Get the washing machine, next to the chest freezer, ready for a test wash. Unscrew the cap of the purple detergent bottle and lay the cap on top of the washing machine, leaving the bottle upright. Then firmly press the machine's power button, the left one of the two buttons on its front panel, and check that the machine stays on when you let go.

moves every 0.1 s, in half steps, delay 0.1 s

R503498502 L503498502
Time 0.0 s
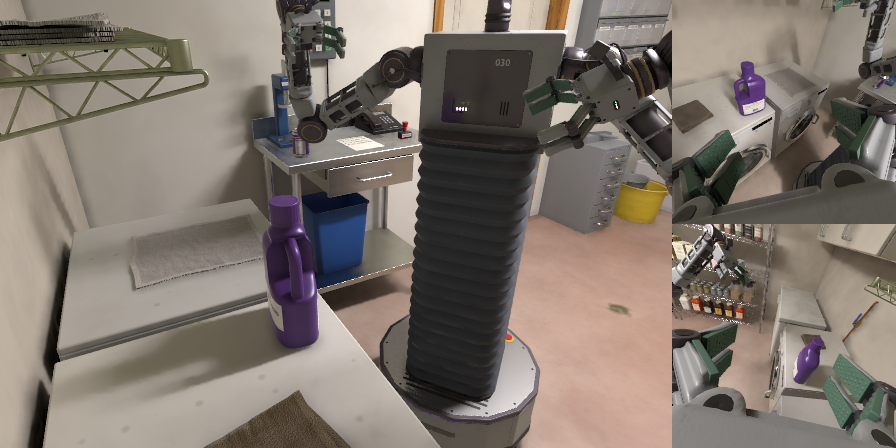C526 R487520526532542415406504466112e477583621 L585546444418549530512463592112e693586468

R501506491
R498518473
R494532452
R490548433
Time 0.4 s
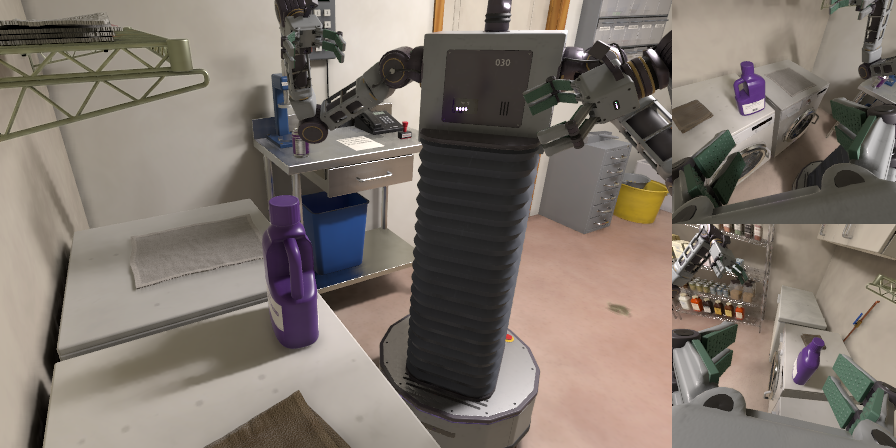C526 R487523522533542416406504466112e478583622 L585546444418549530512463592112e693586468

R487558419
R485562411
R485562406
R486560404498502499500
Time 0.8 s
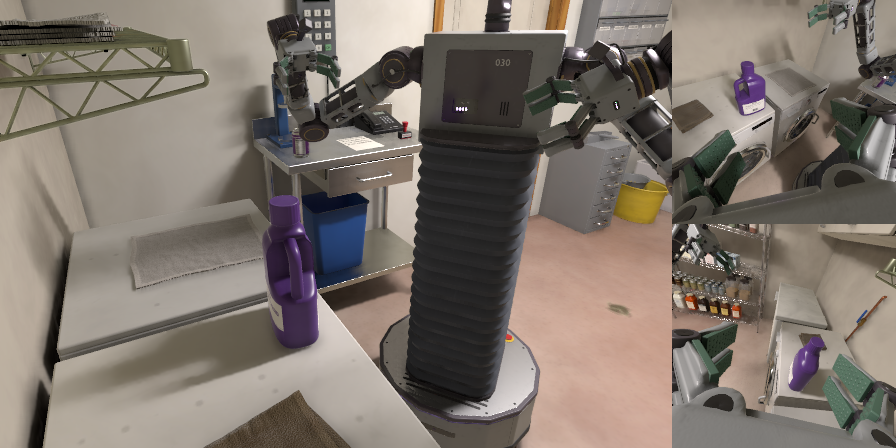C526 R483536503533543416406505465112e477582622 L585546444418549530512463592112e693586468

R489550415503510483500
R491536435515524457500
R493524451522532441500
R494520456525536433488
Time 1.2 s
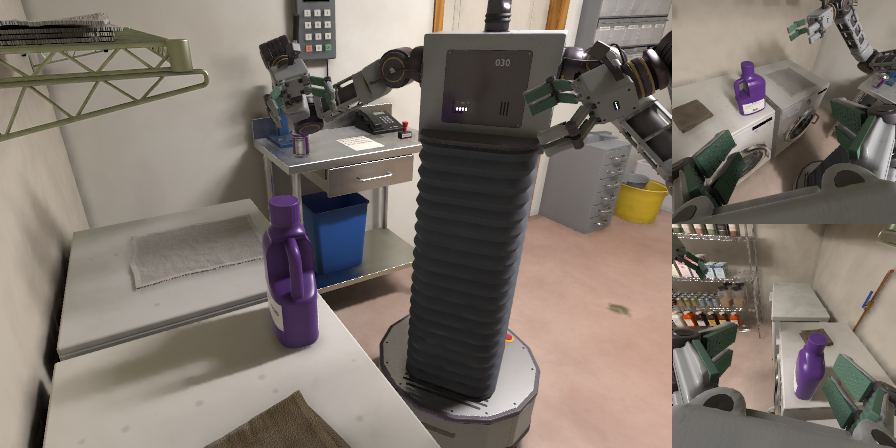C526 R481546485533542416407527477112e472576619 L585546444418549530512463592112e693586468

R494518456526536431500
R494518456526536431500
R492516455526536431500
R493514454526536431500e483484463
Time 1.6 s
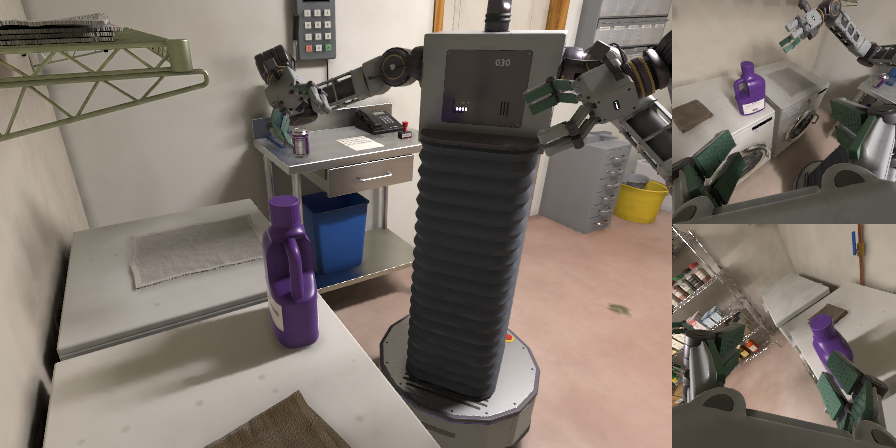C526 R479552473533542415436576513100e466567615 L585546444418549530512463592112e693586468

R495512455526536431500e488498455
R496512453526536431500e491510450
R496508457529534442500e495518440
R497506467534528457500e493514435
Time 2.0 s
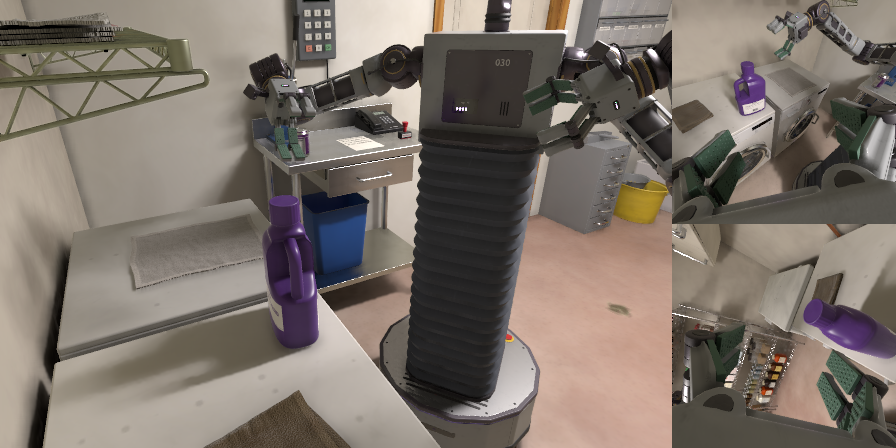C526 R478555464533543416480590538100e464567608 L585546444418549530512463592112e693586468

R498502473535526465500
R499504476537526474500
R499504476540526478500
R498504477540528480500
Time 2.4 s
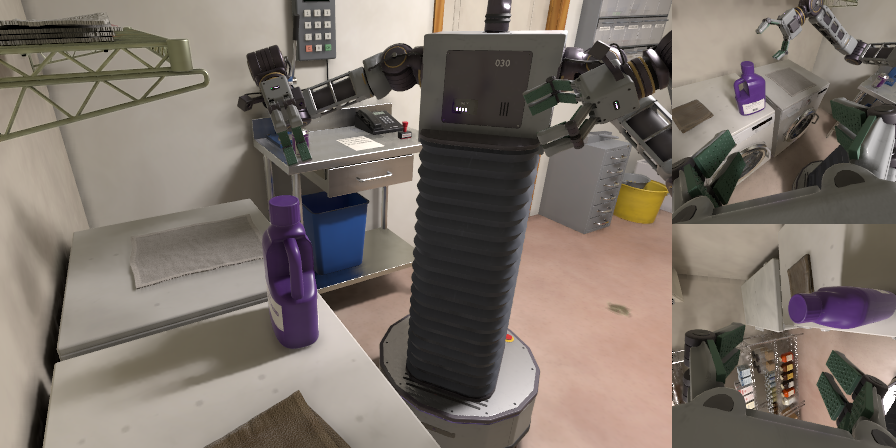C526 R477557457529560425515574565100e462566590 L585546444418549530512463592112e693586468

R496506476545532481500
R495506474548536480500
R496508469551542482500
R495510466553550486500
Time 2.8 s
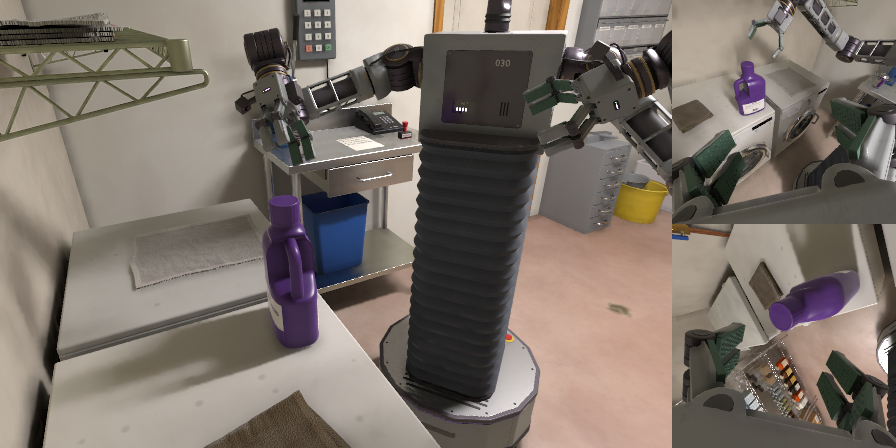C526 R476559451523578441540547579100e463563576 L585546444418549530512463592112e693586468

R495510466554556489500
R494512468552558492500
R492512471549558497500
R492510474543554503500
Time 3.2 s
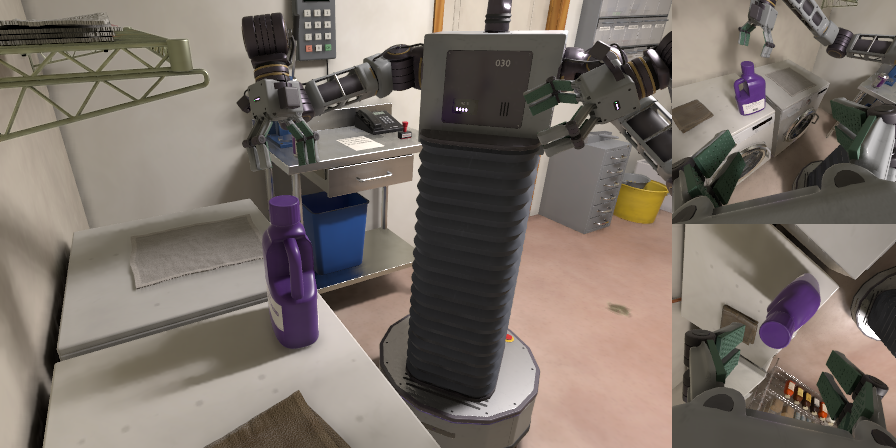C526 R474562443512595470574512567100e467555553 L585546443418549530512463592112e693586468

R492510479536548506500 L501496503
R492510483531542507500
R492512486524534508500
R492512486514522504500
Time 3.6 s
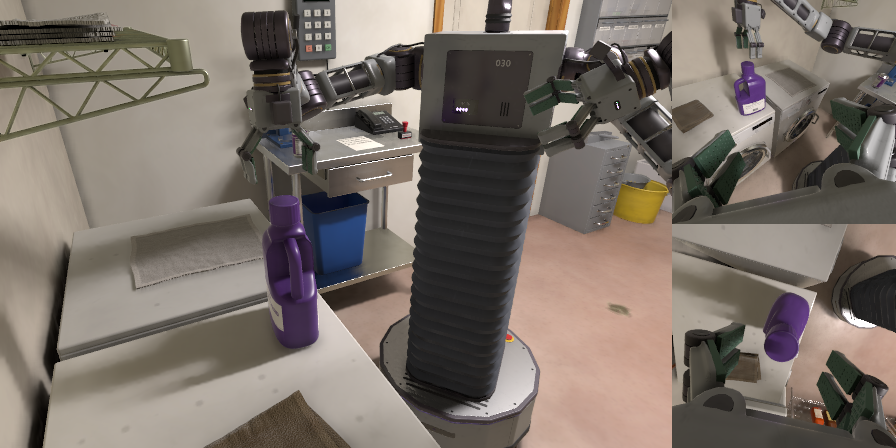C526 R473565438502600495592500539100e476546537 L585546443418549530512463592112e693586468

R491510488508512503500
R496504495
hold
hold
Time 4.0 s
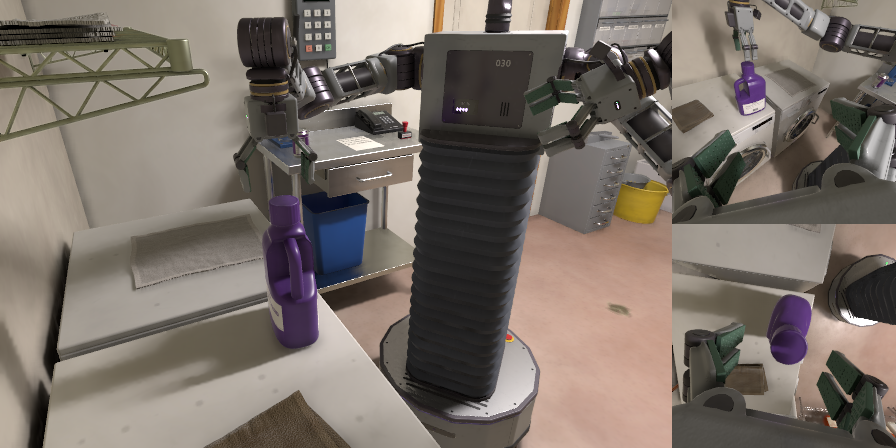C526 R471567435500600501595500531100e481543531 L585546443418549530512463592112e693586468

hold
R501498503
R501498503
R501496506
R501496506
hold
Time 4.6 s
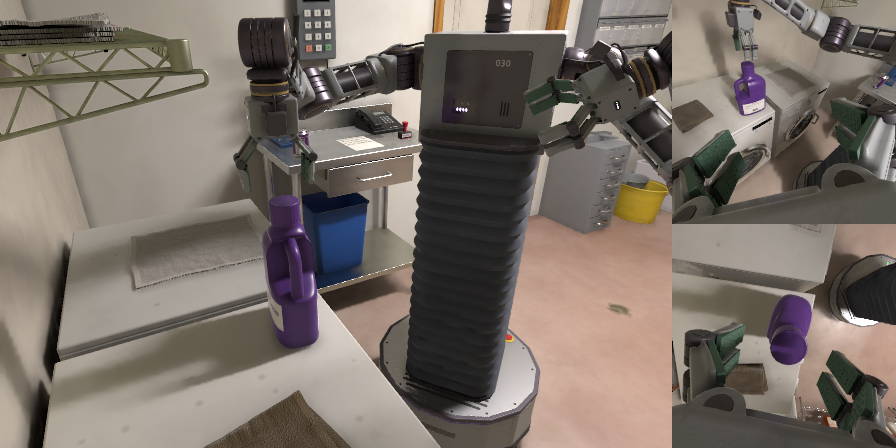C526 R471567436500600500595500531100e480544531 L585546443418549530512463592112e693586468

hold
R509516501
R516536501500500500490
R515550502
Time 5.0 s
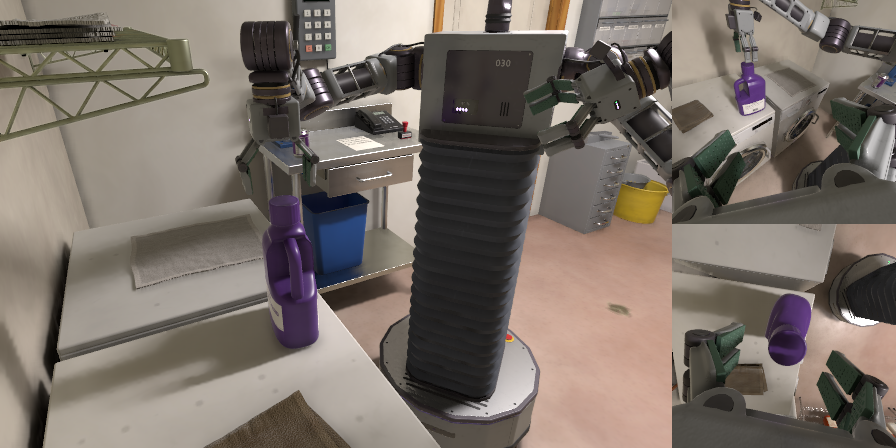C526 R473570436500600500595500531099e480544531 L585546443418549530512463592112e693586468

R511550502500500500484
R505544503
R501530503
R500514504
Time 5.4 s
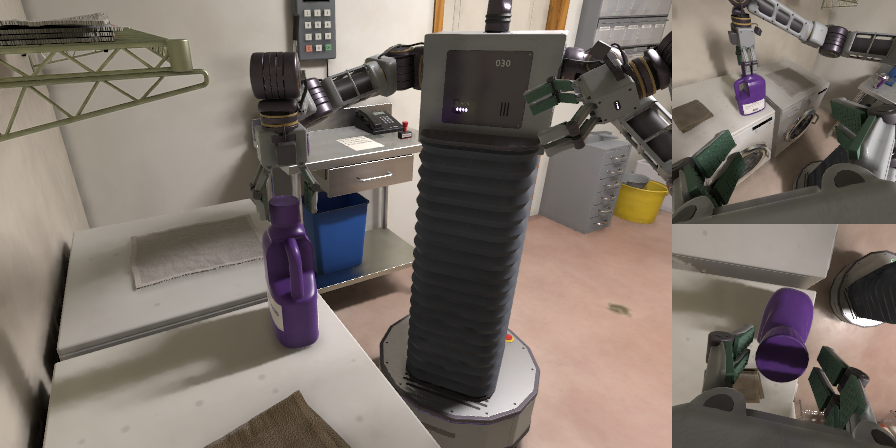C526 R474580435500600501595500531080e480550533 L585546443418549530512463592112e693586468

hold
hold
R501496503497500501465
hold
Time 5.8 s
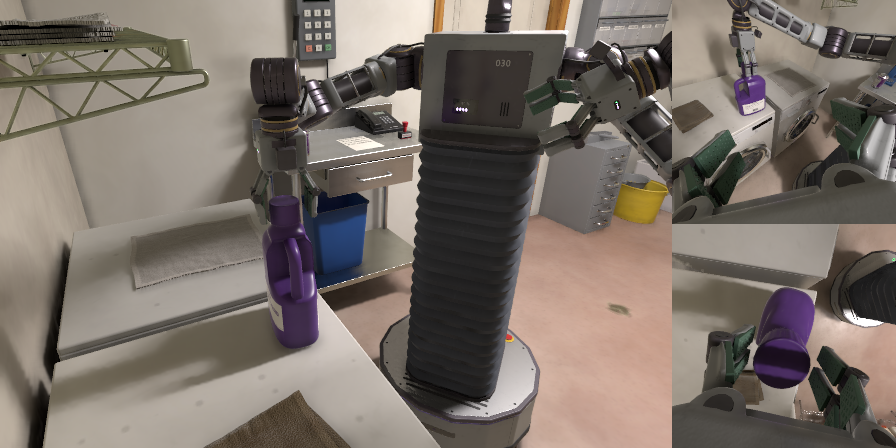C526 R474582435500600500595500531080e480551533 L585546443418549530512463592112e693586468

R501498503500500500500
R501498503
hold
hold
